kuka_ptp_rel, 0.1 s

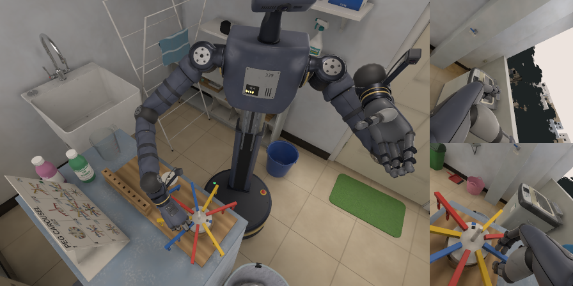R joints 36 42 -46 84 78 -56 -35, 550 -202 120, -5 5 -100, 56 83 2, 19, tips 15 30 124, 24 64 125, 6 64 125, -10 41 61, -22 39 56. L joints 57 41 -12 139 28 -103 145, 517 248 656, 85 -52 4, -50 -80 34, 96, tips 15 12 123, 21 -106 124, 4 -106 125, -13 -107 122, -28 -104 102. Torso joints 918. Base. Camera 877 -25 1003, -64 -12 -76, -21 98 2

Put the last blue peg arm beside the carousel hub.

R: PTP_REL {A1 -2.24, A2 2.32, A3 0.46, A4 3.58, A5 -1.81, A6 2.53, A7 0.06}
R: GRIP(19.4)
R: SET_ring({ring_x 0.0, ring_y -0.6, ring_z 0.9})
R: SET_little({little_x 0.0, little_y 0.5, little_z 1.3})
L: PTP_REL {A1 -0.26, A2 0.07, A3 0.09, A4 -0.23, A5 -0.03, A6 0.36, A7 -0.11}
